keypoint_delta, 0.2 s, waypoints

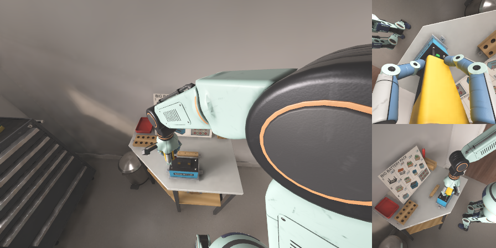R -74 512 294, 0 100 2, -11 -2 99, 40, tips 0 -26 145, 29 12 145, -22 15 145. Base. Camera 741, 0 72 69, 100 0 0

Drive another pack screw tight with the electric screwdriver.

R500506500499501515502501485t500520491i468487485m526484485 B500500500
